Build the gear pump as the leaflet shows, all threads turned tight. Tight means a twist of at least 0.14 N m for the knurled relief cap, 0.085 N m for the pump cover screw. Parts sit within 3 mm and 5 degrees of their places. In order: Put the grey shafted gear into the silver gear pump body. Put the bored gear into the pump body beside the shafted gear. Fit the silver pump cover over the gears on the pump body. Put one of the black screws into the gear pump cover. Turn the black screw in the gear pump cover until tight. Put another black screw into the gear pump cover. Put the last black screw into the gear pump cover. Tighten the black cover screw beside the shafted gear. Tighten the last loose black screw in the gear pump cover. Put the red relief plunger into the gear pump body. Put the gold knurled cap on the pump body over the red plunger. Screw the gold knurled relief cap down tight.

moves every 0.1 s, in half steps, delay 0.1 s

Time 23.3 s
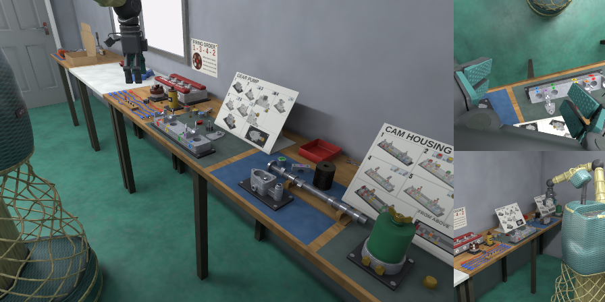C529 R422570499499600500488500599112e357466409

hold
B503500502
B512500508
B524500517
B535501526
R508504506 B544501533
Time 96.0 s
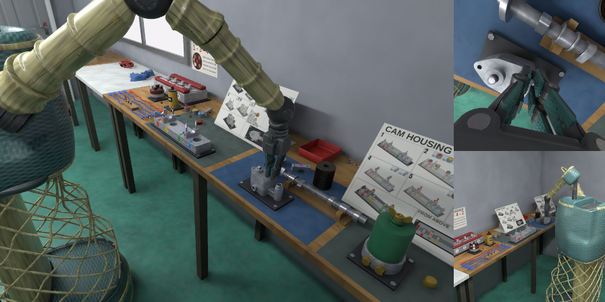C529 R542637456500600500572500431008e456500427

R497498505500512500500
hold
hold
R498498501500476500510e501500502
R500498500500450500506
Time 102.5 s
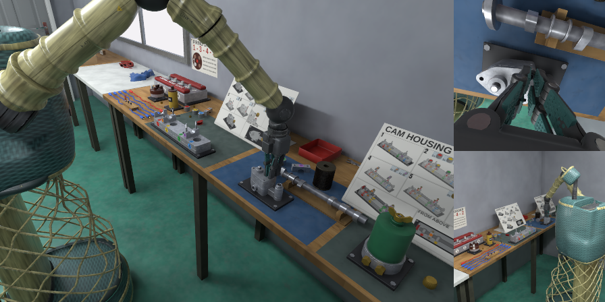C529 R542637456500600500558500418008e455497440

hold
R499498503500476500510
R500498500500450500506
R505498496500420500500
R509500495500396500500e510520427
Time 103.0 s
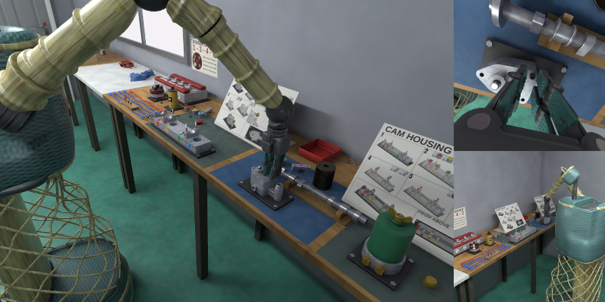C529 R542637456500600500571500429018e455498437

R510500499500384500500e511526418
R508500499500382500500e510530421
R509498501499382498500e510532427
R509498503499384498500e510536434
R508498506500384500500e510538440
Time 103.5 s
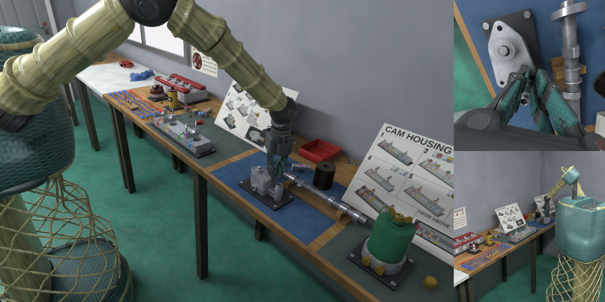C529 R545637456500600500597500526014e458504418

R506500506500384500500e509540444
R505500509500382500500e508540449
R503498510500384500500e508538455
R501500510499386498500e506536460
R499500511499388498500e505534463
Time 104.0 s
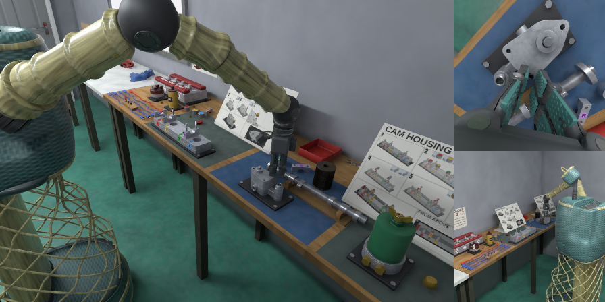C529 R546637457499600500521500598014e461515403

R495500510500388500500e504532467
R495498510500390500500e503530470
R494500508499390498500e503530470
R492500507499388498500e501528470
R491500505500388500500e501530472
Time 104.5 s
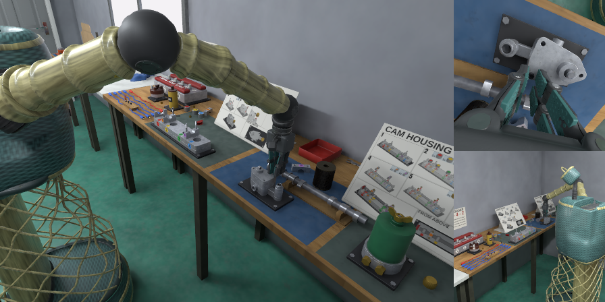C529 R546637460500600500426500567014e462524395

R490498503500388500500e499526473
R490500501499390498500e498524473
R489500499499392498500e498524475
R489498499500394500500e498524475
R492498496500394500500e499522477
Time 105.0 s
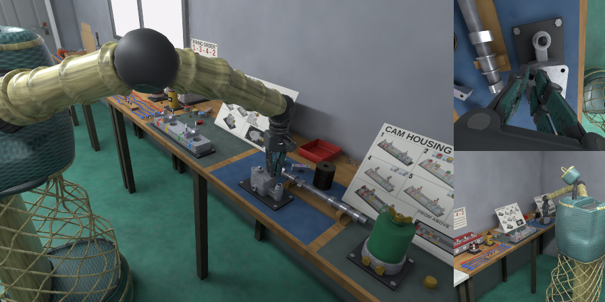C529 R543638460500600500405500470014e461531387

R492500494499400498500
R495500497499420498500
R497498497498446501500e499514490
R497498499500474500500
R498500501500492500500
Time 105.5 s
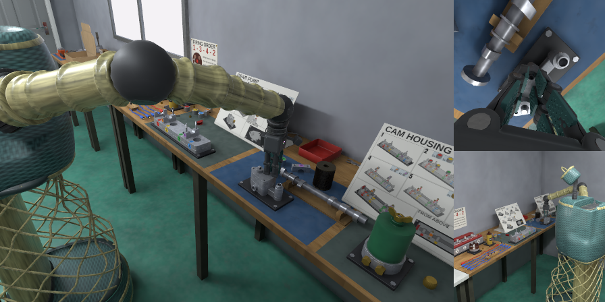C529 R542638459500600500455500411014e461535383

hold
hold
R499498504500524500486
R501498504500550500500
R504498505500576500500
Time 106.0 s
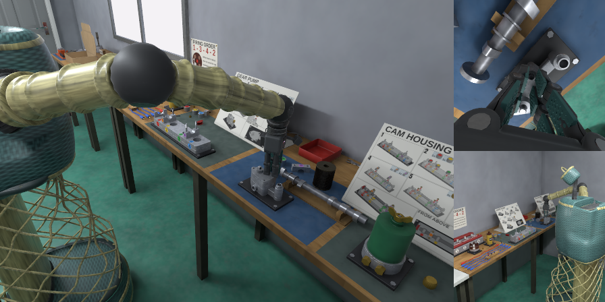C529 R542638459500600500452500412014e461535383

R504498507500596500500e504484518
R506498506500606500500e504486520
R506500506502608499500
R508500504502608499500
R509498501501608502500e502478525
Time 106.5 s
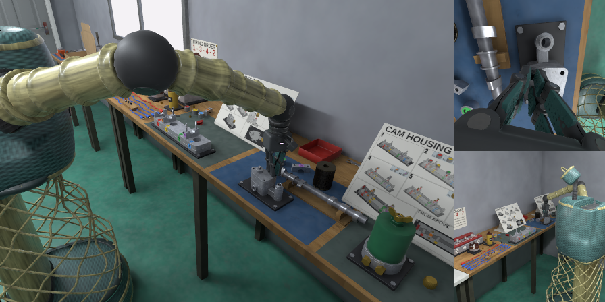C529 R544638460500600500402500480009e461530388

R508500499501608502500e502478525
R508500498500608500500e500474525
R505500496500610500500e498472526
R504500494500610500500
R504500494500612500500e497470530
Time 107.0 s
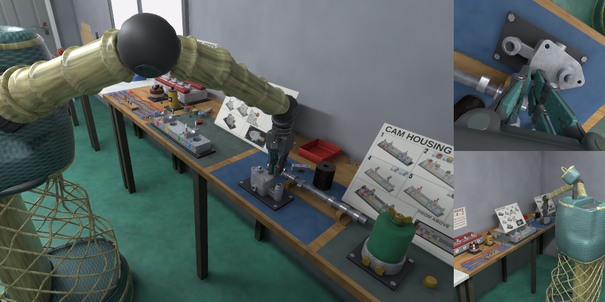C529 R546638459499600500432499573009e462523395

R502500493500614500500
R499500492500612500500e495466535
R498500492498612501500e494466538
R496500493499614503500e495466542
R494500494501614502500e493460549
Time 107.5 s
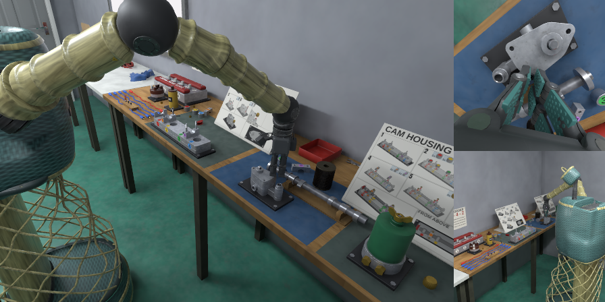C529 R546637457500600501530499595009e460515403

R492500494501616502500e491458556
R489500497499620503500e491460562
R487500498499620503500e490462566
R487500500499618503500e490464573
R486500502499618503500e491470576
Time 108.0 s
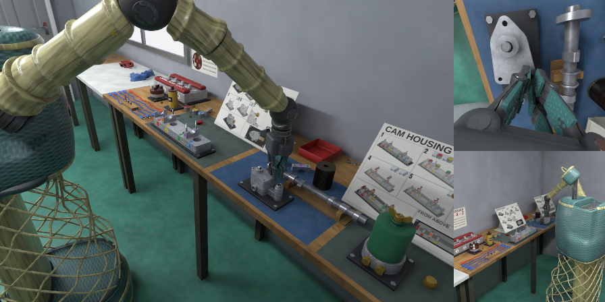C529 R545637455501600501599499516009e458504418

R487500504499618503500e491474581
R487500506499616503500e491478583
R489500506499594503500e491486576
R491500505499566503500e491490576
R495500504501536502500e495496554
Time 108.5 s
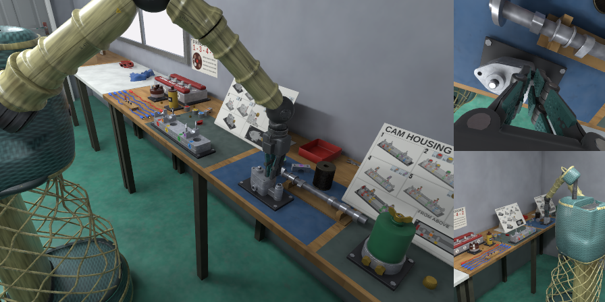C529 R542637456501600500563500423008e455497438

hold
R496500501
hold
R496500501498498501510
R496500501498498501506
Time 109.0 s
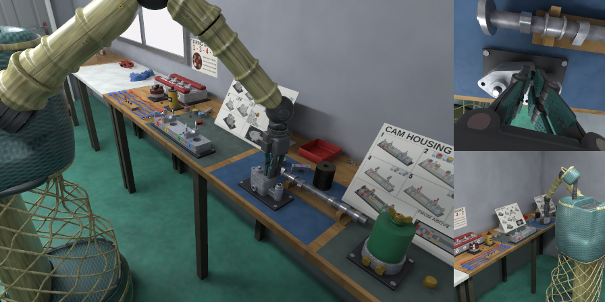C529 R542637456501600500550500413008e455497445

hold
hold
R500500500500496500500
R500500500500476500500
R502498499500450500500
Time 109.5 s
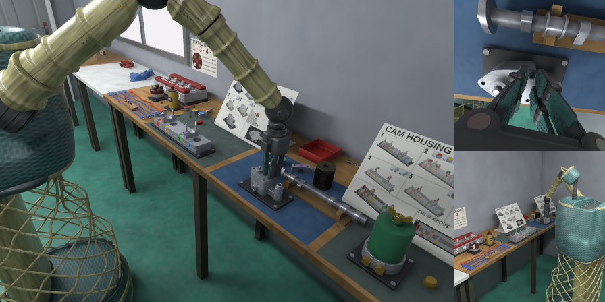C529 R542637456500600500551499414014e455497446

R504498494500420500500e509510436
R507500496500396500500
R509500495500384500500e512522414
R510498499500382500500e510526417
R509498501500380500500e510530423
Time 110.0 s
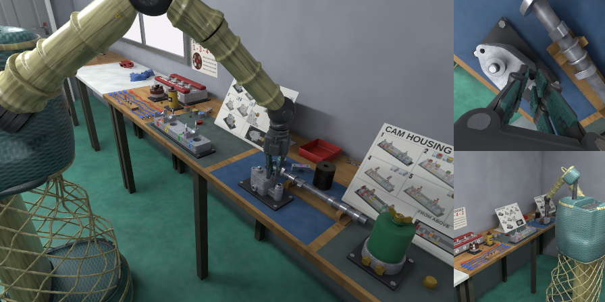C529 R543638455500600500597500475014e457500429

R509498503500380500500e510534429
R508498506500382500500e510536434
R507500508499382498500e509538438
R505500509499382498500e509540444
R503498510500382500500
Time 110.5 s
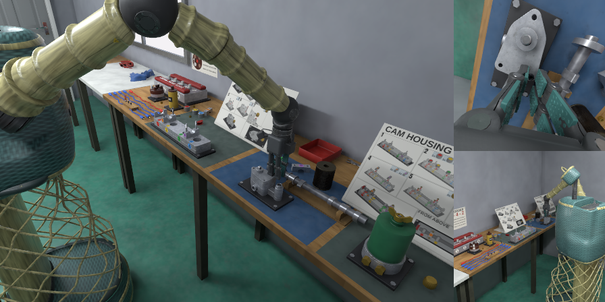C529 R546638456500600500565500576014e460509411

R501500510500384500500
R499500511500386500500e506536460
R497498511500386500500e503536459
R495500510499388498500e503534463
R492500509499386498500e502530468
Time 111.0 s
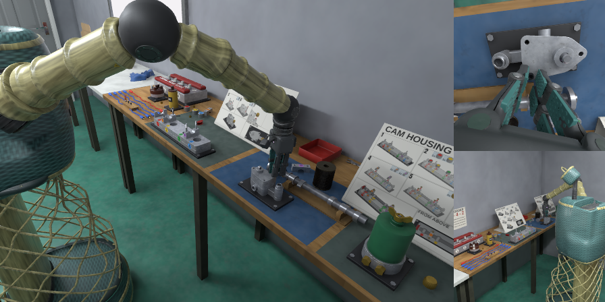C529 R546637459499600500463500593014e461519399

R492498507500386500500e503530470
R491498505500392500500e501528472
R490500503500400500500e500524475
R492500502500428500500e498516480
R497500503500468500500
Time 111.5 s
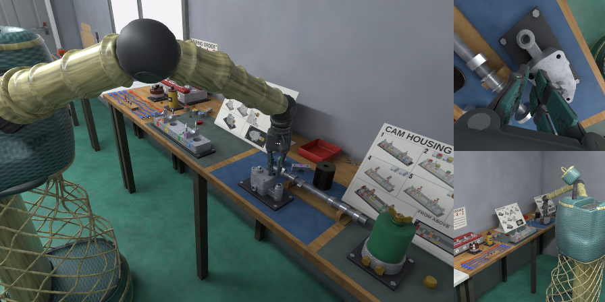C529 R544638460500600500401500516014e462527391

R499500503500492500500
hold
R498498501500500500486
hold
hold
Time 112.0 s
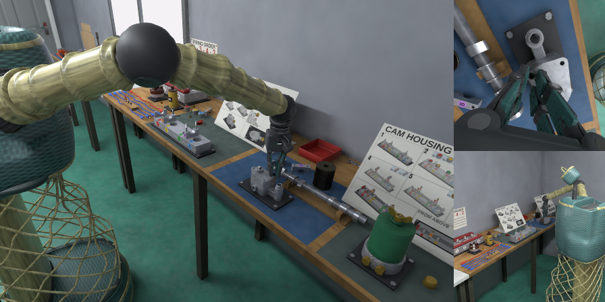C529 R544638460500600500400500501014e462528390

hold
hold
R500500500500516500500
R502500499500542500500
R504500499500570500500e501486515
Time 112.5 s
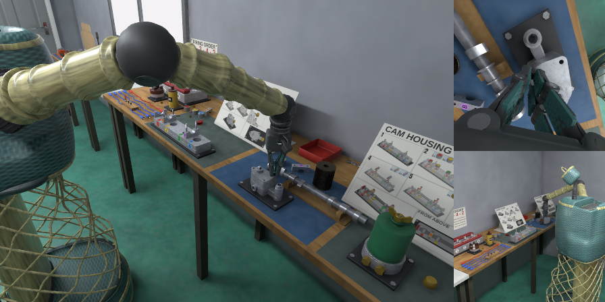C529 R544638460500600500401500510008e462527391

R506500498500592500500
R505500496500606500500
R504500494500610500500e499472530
R504500492500612500500
R501500491501614502500e496470533
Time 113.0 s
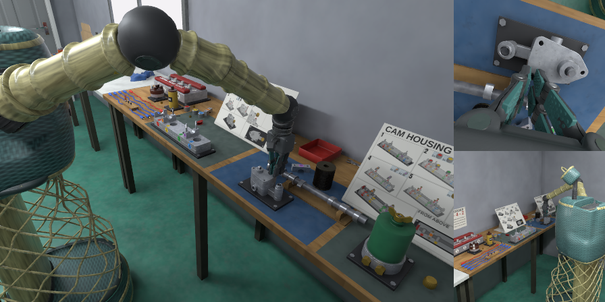C529 R546638459500600500447500585008e461521397

R499500492501614502500e497468535
R498500492499612503500e496466539
R496500493499612503500e494464546
R492500494499616503500e492462551
R490500495498618501500e491460556
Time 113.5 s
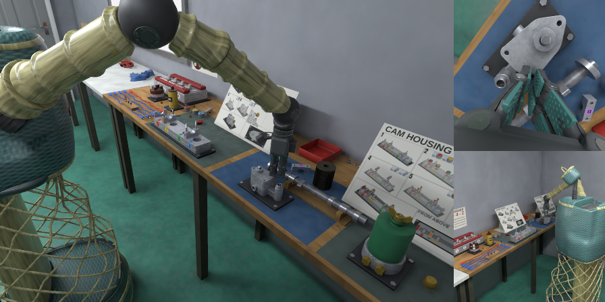C529 R546638456500600501549499587008e460513406

R488500496499618503500e491460562
R487500498499618503500e492464566
R487500500499618503500e491466570
R486500502501616502500e491468575
R489500504501600502500e491476568
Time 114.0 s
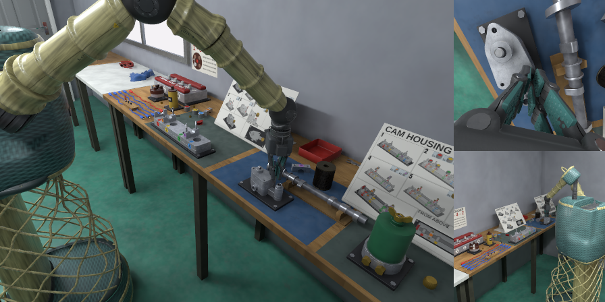C529 R544638455501600501600500494008e458503422

R490500503499576503500e493484555
R493500504499542503500e496492533
R496500501498514501500e500498513
R496500501
hold
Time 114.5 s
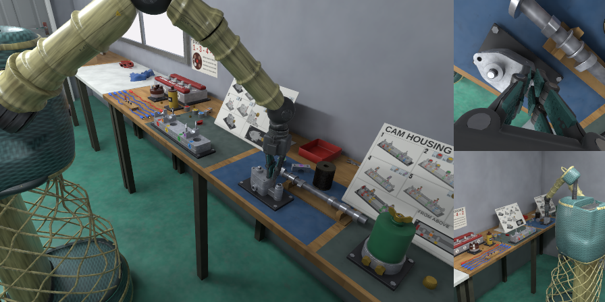C529 R543637455501600500586499449008e456499433

R496500501500498500510
R496500501501498502508
hold
R501498502500500500500
hold
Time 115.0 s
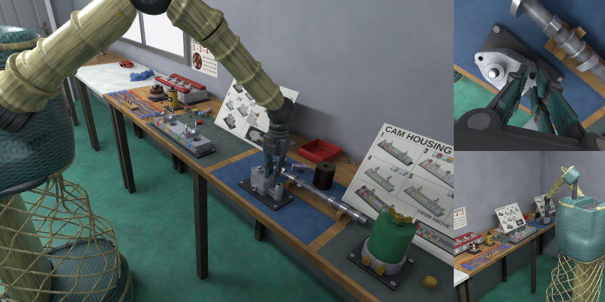C529 R543638455500600500586500450016e456499433

hold
R498500501500498500484
hold
R496500501500500500500
hold
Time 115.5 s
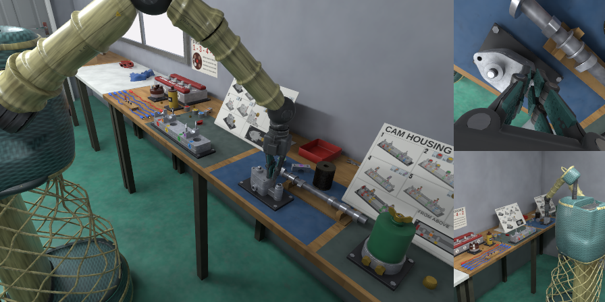C529 R543637455500600500587500450008e456499433

hold
R496500501500516500500
R493500504501542502500
R493500504501564502500
R492500507499578503500
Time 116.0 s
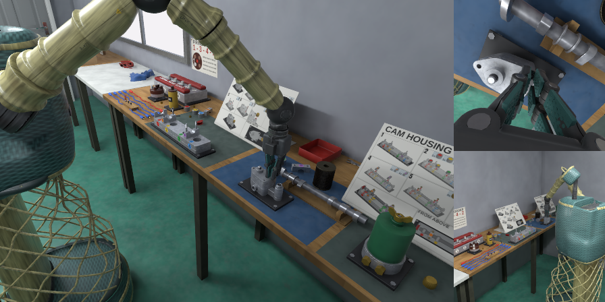C529 R543637456500600501574500433008e456498436

R494500506498564501500e491496576
R495500504498532501500e495498548
hold
hold
R496500499500500500510
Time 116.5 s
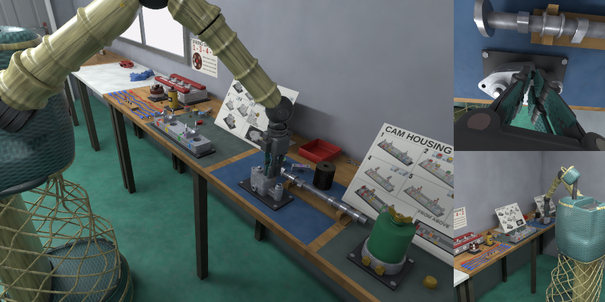C529 R542637457501600500546499411008e454497449

R496500501500500500508
hold
R500500500
hold
hold
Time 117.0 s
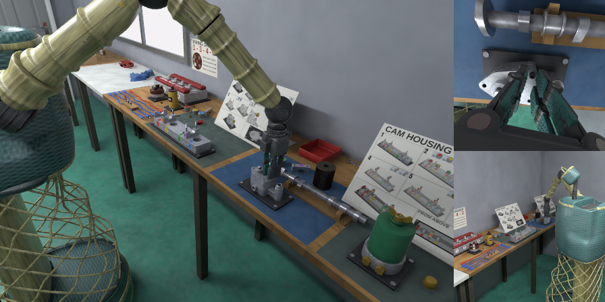C529 R542638457500600500546499411016e454497449

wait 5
R500500500
hold
hold
R499500498500478500500
R501500497500452500500
R504500494500420500500
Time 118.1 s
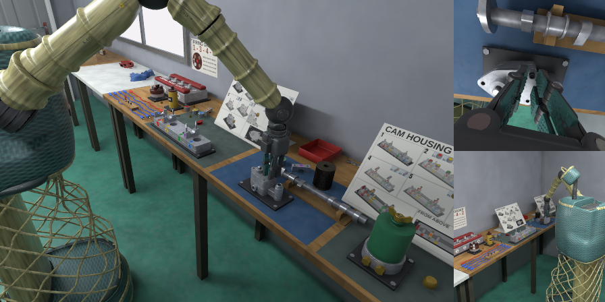C529 R542638456500600500555500417016e455497447

R506498494500396500500
R509498495500386500500e510516415
R508498499500384500500e511522412
R509500501500384500500e510526421
R509498503500382500500e510530427
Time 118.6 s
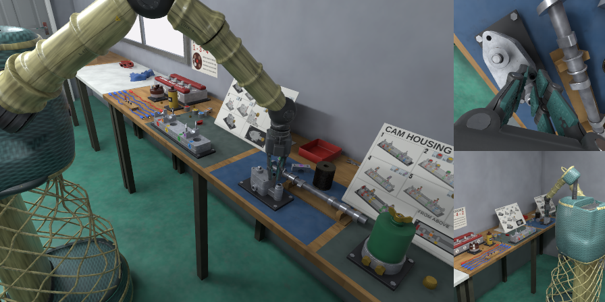C529 R544638455500600500600500501016e457500429

R510498505499384498500e509534432
R508500504501388497500
R504500505500410500500
R502498506500438500500
R500498506500468500500
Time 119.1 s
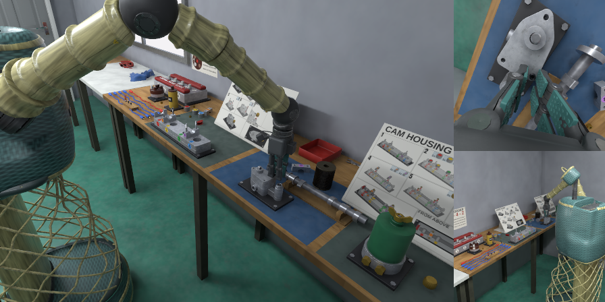C529 R546638456500600500556500583016e459509412

hold
R500498500
hold
R500500500500500500484
hold
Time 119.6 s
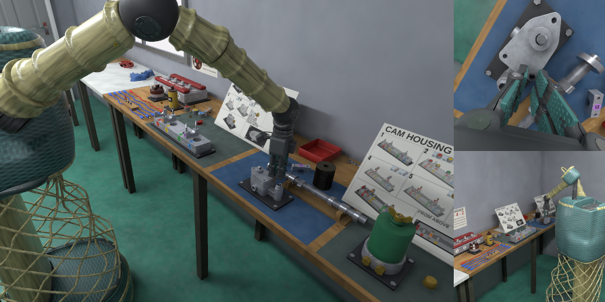C529 R546638456500600500549500587016e460510411

R498498501
hold
R497498499500504500500
R496498499500522500500
R495498497500544500500e497486516
R492500496500572500500
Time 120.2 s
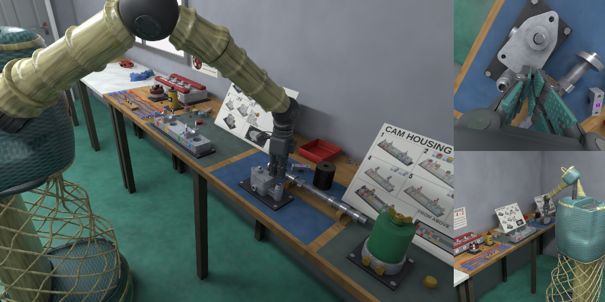C529 R546638456500600501554499584008e459509411

R490500495501596502500e493472549
R488500496499608503500e492470559
R489500497499610503500e492470566
R487500498499612503500e490472573
R487500500499606503500e490476573
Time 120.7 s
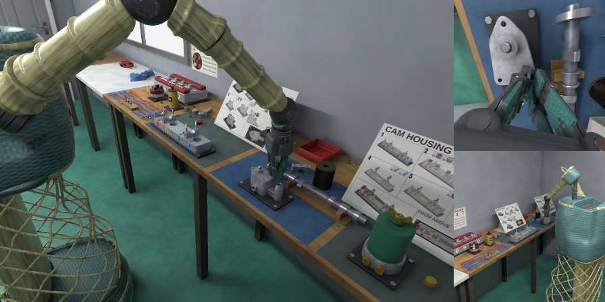C529 R545638455501600501599499515009e458502423

R490500501499584503500e492484559
R492500501499560503500
R494500500500532500500
hold
hold
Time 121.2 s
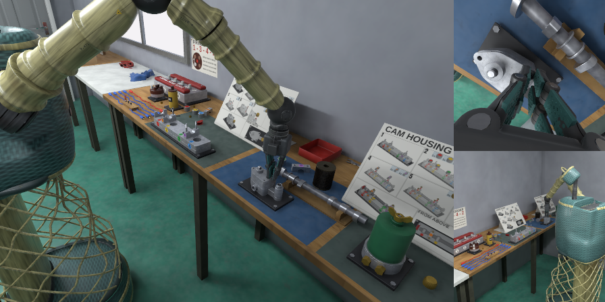C529 R543638455501600501587500450009e456498436

R497500499499500503510
R498500501499500503508
R498500501
hold
hold
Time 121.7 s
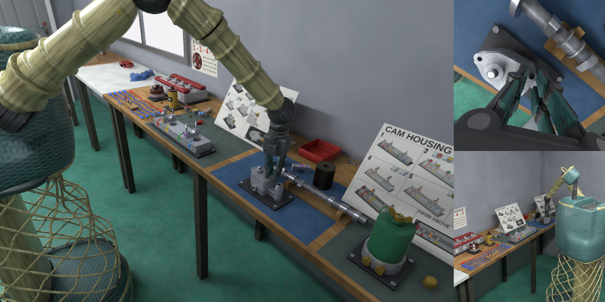C529 R543638455500600500586500449017e456498437

hold
R500500500500484500500
R502500499499466498500
R504500499499460498497
R502500499500462500500
R502500499500476500500
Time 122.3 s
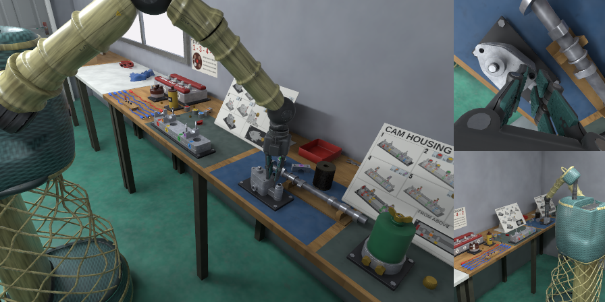C529 R543638455500600500595500467017e456499434

hold
hold
hold
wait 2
R499498503500500500486
hold
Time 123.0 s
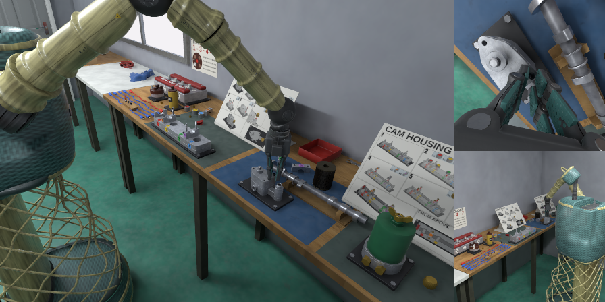C529 R544638455500600500597500478014e457500432

hold
hold
R496500501500514500500e500500500
R494500502500538500500
R493500504501560502500
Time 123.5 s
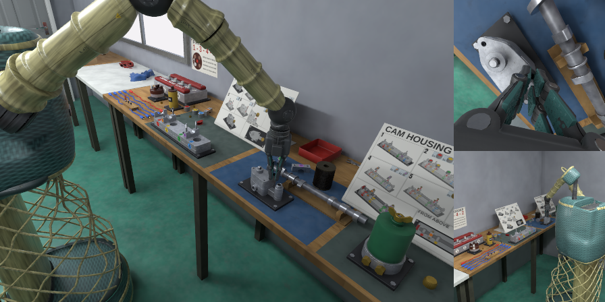C529 R544638455500600500597500474008e457500432

R494500506501576502500
R493500504500562500500
R496500501500530500500e498496520
hold
hold
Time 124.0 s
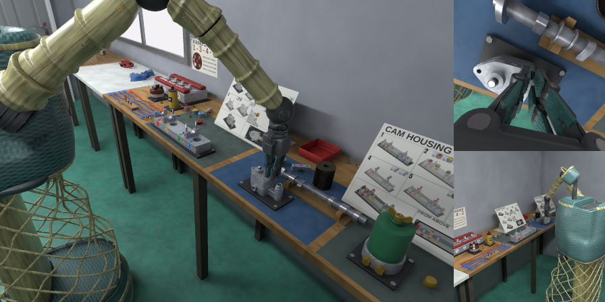C529 R543638456501600500572500431009e455497442

hold
R498500501498500501510
R498500501498500501508
hold
hold
